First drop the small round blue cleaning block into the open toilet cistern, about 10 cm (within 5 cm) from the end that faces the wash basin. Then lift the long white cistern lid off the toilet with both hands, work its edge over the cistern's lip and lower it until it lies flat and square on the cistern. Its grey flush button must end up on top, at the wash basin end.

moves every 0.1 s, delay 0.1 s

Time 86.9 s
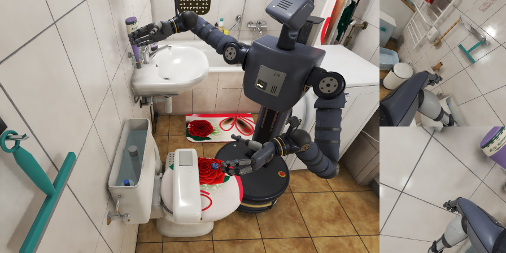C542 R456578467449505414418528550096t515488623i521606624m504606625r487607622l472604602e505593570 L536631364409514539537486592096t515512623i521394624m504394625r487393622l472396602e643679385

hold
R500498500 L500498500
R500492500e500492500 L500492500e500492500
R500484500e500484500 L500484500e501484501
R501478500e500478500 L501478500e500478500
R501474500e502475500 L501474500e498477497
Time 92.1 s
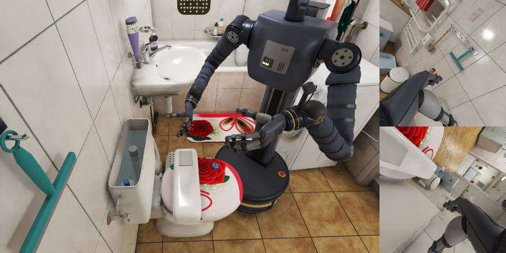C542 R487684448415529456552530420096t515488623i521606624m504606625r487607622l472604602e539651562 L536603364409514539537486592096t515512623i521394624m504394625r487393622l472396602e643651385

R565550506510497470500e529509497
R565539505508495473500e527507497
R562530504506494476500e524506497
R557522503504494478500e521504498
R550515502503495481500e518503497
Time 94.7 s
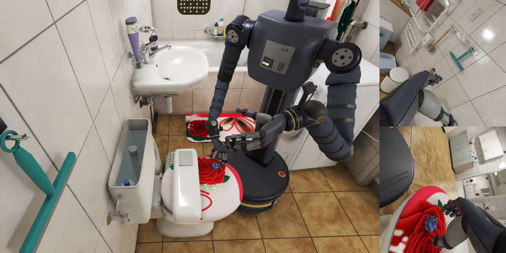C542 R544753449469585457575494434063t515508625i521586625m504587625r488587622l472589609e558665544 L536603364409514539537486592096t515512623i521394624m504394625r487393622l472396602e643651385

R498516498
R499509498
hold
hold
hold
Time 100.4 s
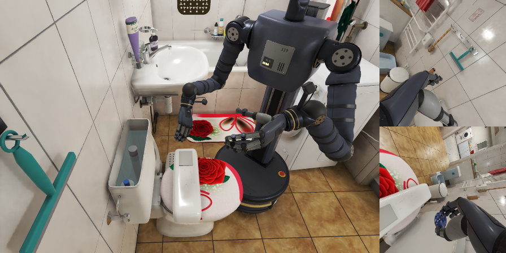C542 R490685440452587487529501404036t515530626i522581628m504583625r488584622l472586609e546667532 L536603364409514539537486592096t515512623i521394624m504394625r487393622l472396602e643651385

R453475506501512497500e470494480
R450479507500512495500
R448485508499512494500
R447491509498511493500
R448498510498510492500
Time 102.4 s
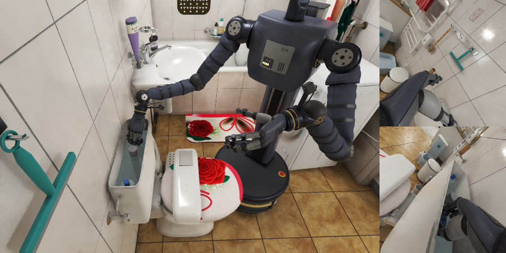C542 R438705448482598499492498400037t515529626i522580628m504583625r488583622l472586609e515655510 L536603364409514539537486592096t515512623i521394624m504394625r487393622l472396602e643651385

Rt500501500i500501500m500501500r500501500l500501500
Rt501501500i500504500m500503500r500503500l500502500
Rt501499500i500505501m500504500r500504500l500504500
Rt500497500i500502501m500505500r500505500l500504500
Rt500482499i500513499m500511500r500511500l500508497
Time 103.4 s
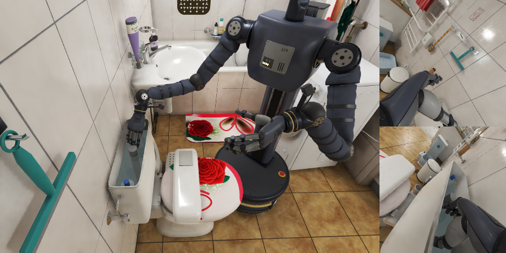C542 R438702448482598499492498400077t515505625i521600626m504593626r488594622l472594607e515655510 L536605364409514539537485592096t515512623i521394624m504394625r487393622l472396602e644652386

R505460501500500504500i500505498r500509499 L491539498500503496500
R507454501500501504500l500503498e503502505 L489545498500503497500
R510453501500502504500r500502500 L488548497500503497500
R518460505502506502500 L488550497500503496500e503506509
R527469510504511500500 L489549498500503496500e501505508
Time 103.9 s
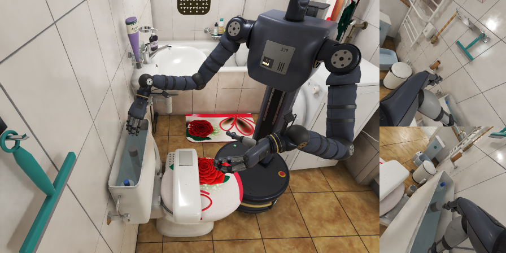C542 R442679449474597500489497401096t515488623i521601626m504607626r487607622l473602604e516656514 L530629363412520544541483590096t515512623i521394624m504394625r487393622l472396602e648655390

R533481513504514498500 L489548500500503496500e499504506
R534492515504516497500 L488548500499503496500e497503504
R534498515504517497500 L487549501500503496500e495502503
R534500514505517496500 L488549503500503496500e493502503
R534500514505516496500 L488548505500503496500e492503504
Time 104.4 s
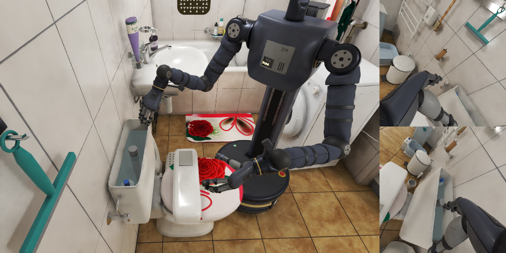C542 R460672457480597514462505408096t515488623i521601626m504607626r487607622l473601604e526662518 L523656363417526550546480587096t515512623i521394624m504394625r487393622l472396602e647657393

R534500515505516496500 L488547507500503496500
R533500514505516496500 L488546508499503496500
R531500513504515497500 L489544508499502496500
R525501511504512497500 L491536506500502497500
R518501508503508497500 L494525505500502498500
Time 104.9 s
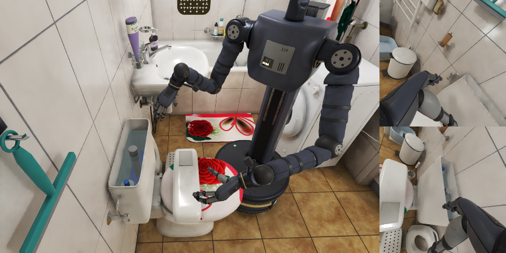C542 R478671465491596525437514423096t515488623i521601626m504607626r487607622l473601604e538667519 L517681368422532554549477584096t515512623i521394624m504394625r487393622l472396602e641658394

R510500504502505498500 L497514502
L499505501500500499500
L500500500
hold
hold
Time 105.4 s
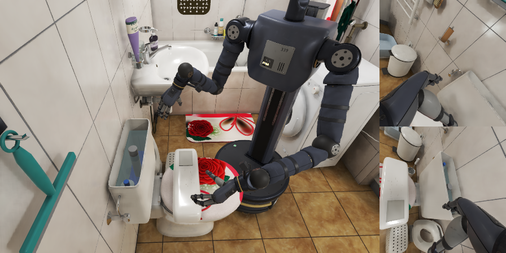C542 R482672467495596528433518428096t515488623i521601626m504607626r487607622l473602604e541668519 L516686368423533555550477584096t515512623i521394624m504394625r487393622l472396602e639658394

hold
hold
hold
hold
hold
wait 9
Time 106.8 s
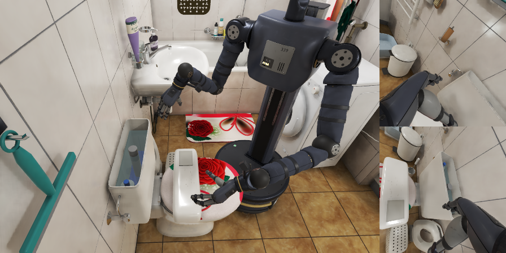C542 R482672467495596528433518428096t515488623i521601626m504607626r487607622l473602603e541667519 L516686368423533555550477584096t515512623i521394624m504394625r487393622l472396602e639658394

hold
hold
Rl499502499
hold
hold
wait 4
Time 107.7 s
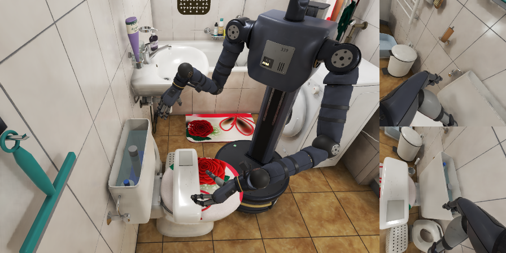C542 R482672467495596528433518428096t515488623i521602626m504607626r487607622l472604602e541667519 L516686368423533555550477584096t515512623i521394624m504394625r487393622l472396602e639658394

hold
hold
R501501500499501500500
R501502501499503500500
R502503501498506500500e504501503
R502505501497509500500e504501506
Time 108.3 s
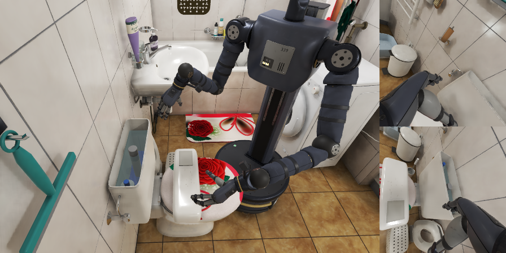C542 R482672467496596527432517429096t515488623i521602626m504607626r487607622l472604602e542668519 L516686368423533555550477584096t515512623i521394624m504394625r487393622l472396602e639658394

R502506501496512500500e505500507
R503507501495514500500e507500508
R504508502494516500500e508501509
R504509502493518500500e508501511
R504509502492520500500e509500512
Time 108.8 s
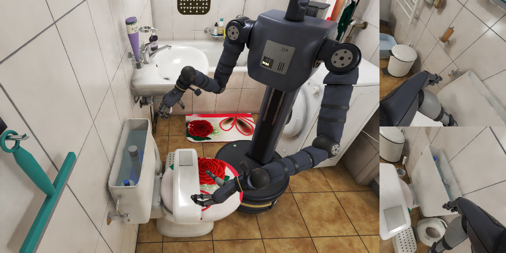C542 R484676467501598520417512446096t515488623i521602625m504607626r487607622l472604602e545668523 L516687368423533555550477584096t515512623i521394624m504394625r487393622l472396602e639658394

R504509502491521501500e510499513
R505510503490522501500e511499514
R506510503489523501500e512499515
R505509503487524502500e512499516
R505508503486524503500e513498516
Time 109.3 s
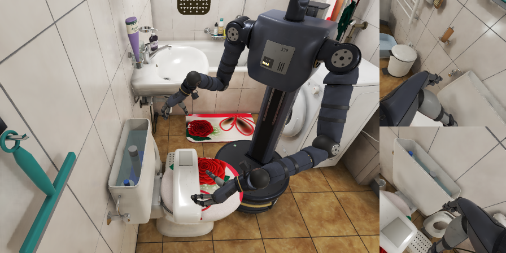C542 R487681468504600500402504482096t515488623i521602625m504607626r487607622l472604602e551668530 L516686368423533555550477584096t515512623i521394624m504394625r487393622l472396602e639658394

R505508503485524503500e513497516
R506507503484524503500e513496517
R506506504483524503500e513495517
R506505504482523503500e513495517
R507504504482522503500e513495517
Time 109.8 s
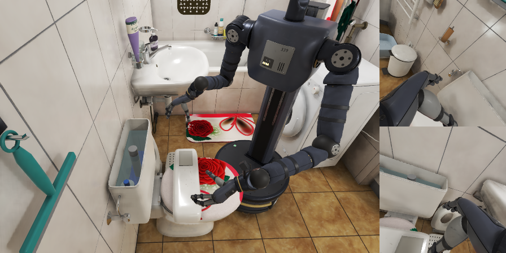C542 R489685469492596472404500528096t515488623i521602625m504607626r487607622l472604602e558666540 L516686368423533555550477584096t515512623i521394624m504394625r487393622l472396602e639658394

R508503505482521503500e513494516
R508502505481519503500e513493516
R508501505481518502500e512493515
R508500505482517502500e510493514
R509500505483516502500e510493513
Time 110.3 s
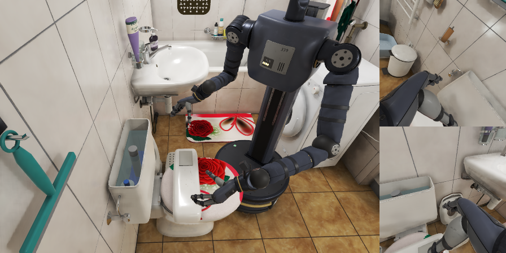C542 R492686470472580448421511560096t515488623i521602625m504607626r487607622l472604602e566663548 L516686368423533555550477584096t515512623i521394624m504394625r487393622l472396602e639658394

R509499505483514501500e510493513
R508499504484512501500e509493512
R507499504485511501500e507493510
R507499504487510500500e507494509
R507499504489508500500e506495508
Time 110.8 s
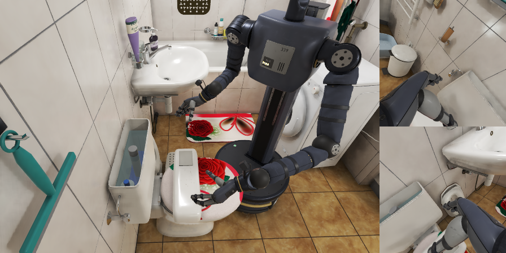C542 R496684473453559435439532573096t515488623i521602625m504607626r487607622l472604602e571659556 L516686368423533555550477584096t515512623i521394624m504394625r487393622l472396602e639658394

R506499503490507500500e505495507
R505499502492505500500e504496505
R504499502495504500500e503497504
R502499501497502500500e501498502
R501500500498501500500e501499501
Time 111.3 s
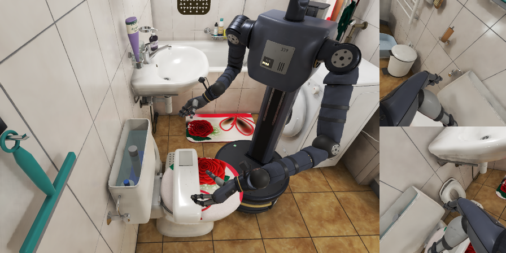C542 R499683474446550432446542573096t515488623i521602625m504607626r487607622l472604602e573657558 L516686368423533555550477584096t515512623i521394624m504394625r487393622l472396602e639658394

hold
hold
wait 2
R500501500 L500501500
R500504500e500505500 L500504500e499506503
R500509500e499510500 L500509500e499512503
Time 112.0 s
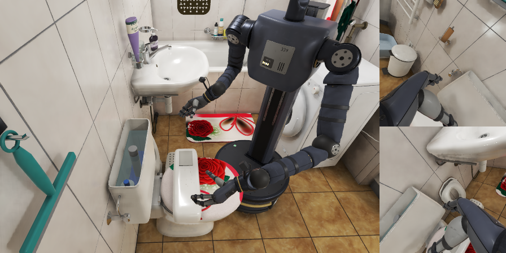C542 R499684474446549432447543573096t515488623i521602625m504607626r487607622l472604602e574657559 L516687368423533555550477584096t515512623i521394624m504394625r487393622l472396602e638659395

R500515500e499516500 L500515501e500516501
R500519500e500519500 L500520500e500519500
R500523500e501521500 L500524499e500521500
R500526500e502521500 L500526500e499521500
R500523500e501520500 L500523500e500521500
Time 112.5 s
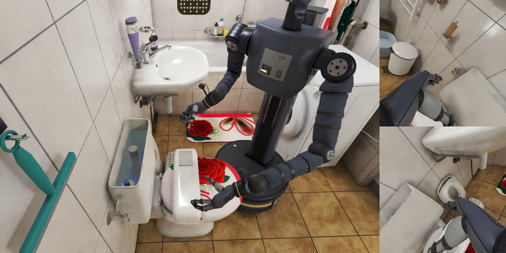C542 R499696474446549432447543573096t515488623i521603625m504607626r487607622l472604602e574667559 L516699368423533555550477584096t515512623i521394624m504394625r487393622l472396602e638669395

R500522500e500520500 L500522500e500520500
R500520500e500520500 L500520500e500520500
R500519500e500520500 L500519500e501520500
R500518500e500520500 L500518500e501520500
R500520500e500520500 L501520500e501520500
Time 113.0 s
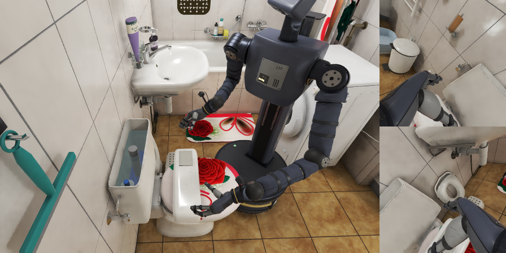C542 R499706474446549432447543573096t515488623i521603625m504607626r487607622l472604602e574676559 L516709368423533555550477584096t515512623i521394624m504394625r487393622l472396602e638678395

R500520500e500520500 L501520500e501520500
R500520500e500520500 L500521500e500520500
R500520500e500520500 L500521500e499520500
R500519500e500520500 L500519500e500520500
R500519500e500520500 L500518500e500520500
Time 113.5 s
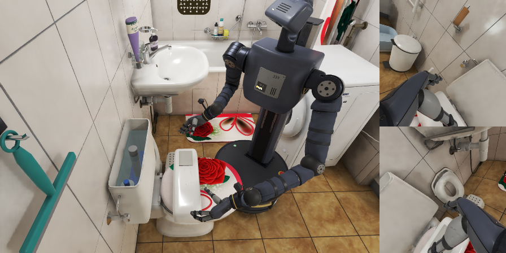C542 R499717474446549432447543573096t515488623i521603625m504607626r487607622l472604602e574687559 L516720368423533555550477584096t515512623i521394624m504394625r487393622l472396602e638689395

R500519500e500520500 L500519500e500520500
R500520500e500520500 L500520500e500520500
R500520500e500520500 L500520500e500520500
R500520500e500520500 L500520500e500520500
R500520500e500520500 L500520500e500520500
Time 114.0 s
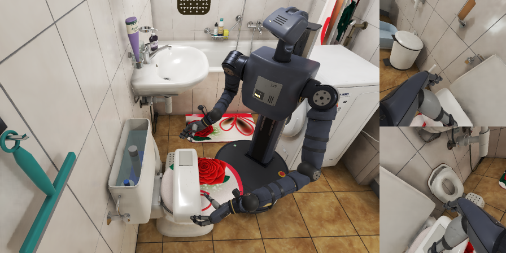C542 R499729474446549432447543573096t515488623i521603625m504607626r487607622l472604602e574701559 L516732368423533555550477584096t515512623i521394624m504394625r487393622l472396602e638702395

R500518500e500520500 L500518500e500520500
R500515500e499520501 L500515500e501520500
R500510500e498516501 L500510500e501516499
hold
R500501500
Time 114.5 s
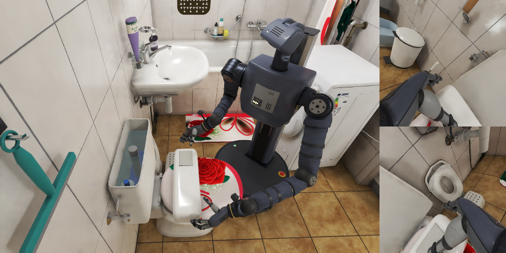C542 R499736474446549432447543573096t515488623i521603625m504607626r487607622l472604602e573709559 L516739368423533555550477584096t515512623i521394624m504394625r487393622l472396602e638711395

hold
L500502500
hold
hold
hold
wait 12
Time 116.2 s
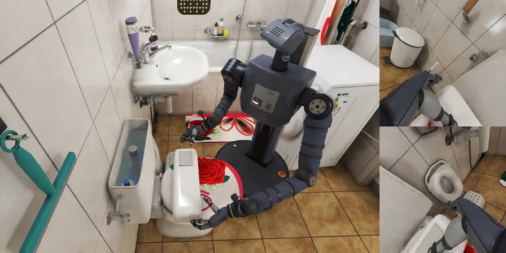C542 R499736474446549432447543573096t515488623i521604625m504607626r487607622l472604602e573709559 L516739368423533555550477584096t515512623i521394624m504394625r487393622l472396602e638710395

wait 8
R501509497499499500500e510502495 L500509503
R501519494e517503490 L501519507
R502527491499498500500e512504490 L501527511
R502529487498498500500e503505491 L500529513
R501520485498498500500e493506492 L500521516
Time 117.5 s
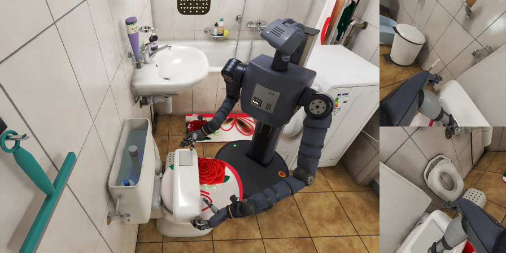C542 R500745470447548430445545571096t515488623i521604625m504607626r487607622l472604602e578710555 L516748372423533555550477584096t515512623i521394624m504394625r487393622l472396602e638712397

R501508484e491507490 L500509516
R501502485e495507488 L500502516
R501500486e498506488 L499500514
R501500489m500497500 L498500512m500504501
Rm499494501 L498501510501501500500i500505502m500507502r500503501
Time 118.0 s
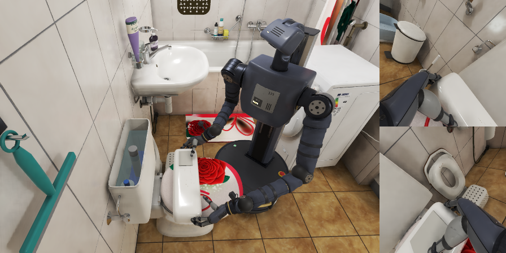C542 R500749464447548430445544571096t515487623i522610623m505613624r488610621l472604602e576714549 L517752378422534553548478585096t515512623i521389622m504387624r487390620l472396602e639714402

Ri499495502m499491502r500496501 Li500507503m500509502
Ri499494502m499490502r500495501 Li500509503m501510502r500505502
R501499493m499489502r500494502 L497499507i500510504m501511503r500506502
R499492490498497500500i499492503m499488503r500494502 L497493505m501512503r500506502
R496483485m499487503r500493502 L498484502501501501500i500511504m500513503r500506502
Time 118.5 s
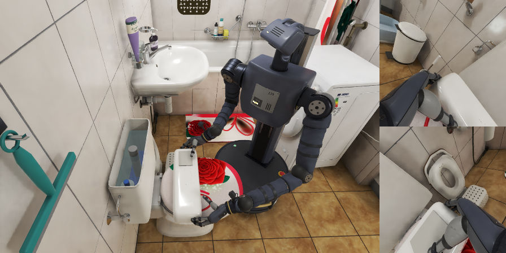C542 R500748464447548430445543572096t515487623i521610622m504612623r487610620l472604602e576714549 L517751377422534552547478585096t515512623i521390622m504388624r487391621l472396602e639715403

R493471480497496501500i500491503m500486503e486506491 L498472499501500502500i501511504m501513503r501507502
R491461477497494502500i500490503m500485503r501492502e480507489 L497464496502499502500i501512504m501514502
R489455474497493502500i500490503m500484503r501491502e477509483 L496457494502498502500m501514502r501506501
R488451471496493502500i500489504m501483503e474511477 L496453493501498503500i501512504m501514502r501506501
R487449471496493503500m501483503e472510473 L494451493501499503500m501514502
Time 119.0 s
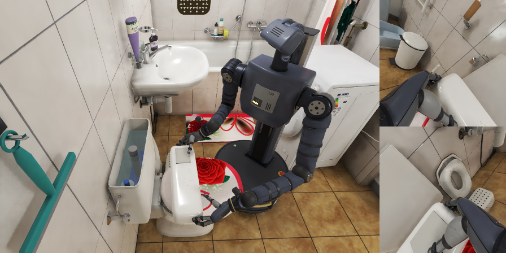C542 R494731455449547428441542569096t515488623i521608623m503611624r487609621l472604602e569717543 L517734370417532546541479589096t515512623i521392623m504391625r487393621l472396602e640715404

R487448473497493503500i500489504m501482503r501491503e471508469 L491451494501500504500m501515502
R487447475497494504500e470506467 L487450496501501505500i500512504
R488447477496495504500i500489503m500482502e466504467 L484450497501502506500i500513504
R488447480496496505500m500482502e461500468 L480449499501503506500m501515503
R487447482496496506500e462497467 L478449501501504507500m501516503
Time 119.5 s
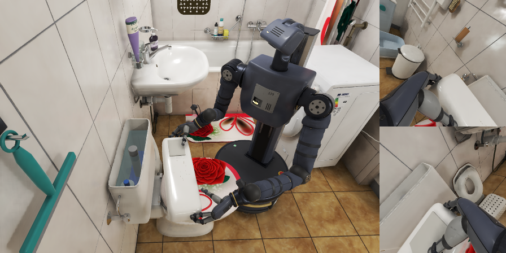C542 R486703446450543425435538565096t515488623i521605624m504608625r487606622l472604602e552721527 L513708361413527541538483591096t515512623i521393624m504392625r488394621l472396602e635713401

R487447484496497507500m500483502e466494465 L475449504500505508500i501513504e478484480
R487448486497498507500e468492465 L473451505500506508500i501514504m501517502e480479475
R489452487497497506500e470489467 L474454506500506507500r500504502
R491458488497497505500i499493502r501495501e474489472 L477459507500506507500
R493468489497497504500 L481468509501505506500m501517502
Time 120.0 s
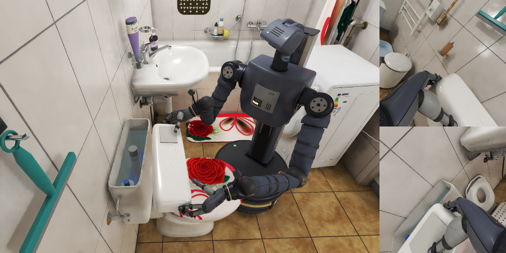C542 R477675443443535425431531566096t515488623i521604625m504607625r487606622l472604602e531716507 L502681357411517543542490590096t515512623i521393624m504392625r487394622l472396602e622704390

R496477490497497503500m500483501 L485477510501505504500i500515504r501504501e489488490
R500488490 L490486511m501518502e495491491
R502495491498496501500i500494502r501496501 Le498495495
hold
R503500492 Li501515504r501503501
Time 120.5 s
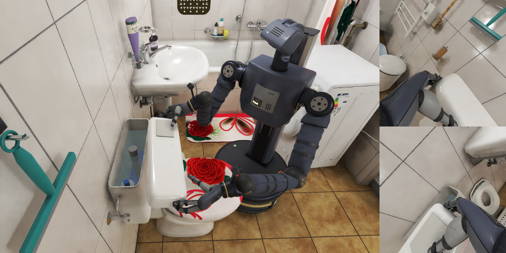C542 R475668442441532426431529567096t515488623i521605624m504608625r488606622l472604602e527714502 L499676356411514543542491590096t515512623i521394624m504393625r488394622l472396602e620701387

Rm501482502
Ri500493502 L495497512m502518502
Rm501481502 Lr500502500
Lm501518502
hold
Rm500480502 Li500515504
Lr500501500
Rr500496501
Lm501519502
Rm500480502 Li500515504
Ri499494501m500479502 Lr500501501
Ri499495501 Lr500500501
Rm500479502
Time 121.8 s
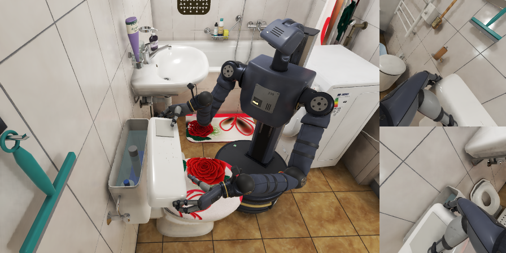C542 R475668442441532426431529567096t515488623i521605624m504607625r487606622l472604602e527714503 L499676356411514543542491590096t515512623i521394624m504393625r488394622l472396602e620701387

Ri500496501
Ri500497500 Lr500501500
hold
Ri500498500
Ri500499500m500478502
Ri500499500r501497501
Lm501520502
Ri500500499
Li500515504r500500499
Ri500501499m501477502
Rm501476502 Li500515504
Lr500499500
Ri500501499
hold
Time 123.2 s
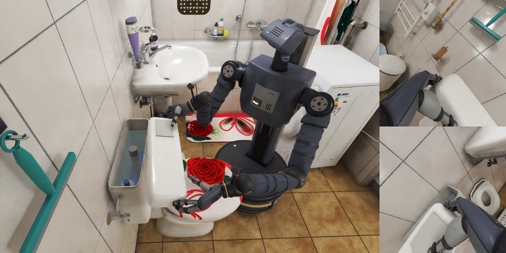C542 R475668442441532426431529567096t515487623i521607624m504608625r488607622l472604602e527714503 L499675356411514543542491590096t515512623i521395625m504394625r487393621l472396602e620701387

Rm500475501
Ri500502499m500474501r501495501
Lm501518501
Li500513503
Rm500474501
Ri501503498m500473501
hold
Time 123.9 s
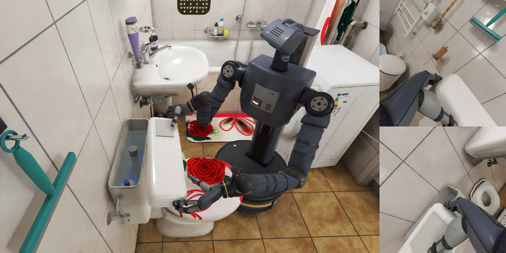C542 R475668442442532426431528567096t515487623i521607624m504608625r488607621l472604602e527714503 L499675356411514543542491590096t515512623i521395624m504394625r487393621l472396602e620701387

Lm501517502
R502499493 L493497513
R496499496498496499500i500503498m500472501 L487496516i501513504e494493495
R489500500498497497500 L479496520501505499500e490487491
R482500504498498496500 L470496524501506497500e483481488
R477500508498498496500 L463496527501507496500e477476488
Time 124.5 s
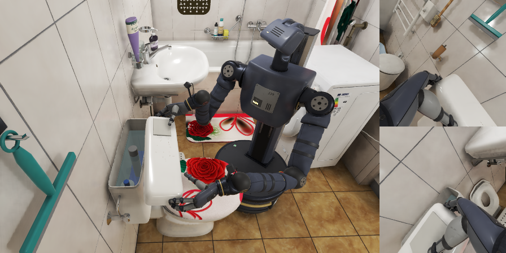C542 R469669445442534426433531568096t515487623i521607624m504608625r488607621l472604602e525713504 L492675359412516544543489590096t515512623i521394624m504394625r487393621l472396602e616696384

R473499510498498495500i500504498m501471501 L459495530501507496500e471473491
R471499511498498495500 L458494531501507496500e468472495
R471499511498499495500 L458494531501507496500i500513504e466471499
R471499511498499495500r500495501 L457494531501506496500e463471506
R471499511498499495500m500470501 L457494532501506496500e461472512
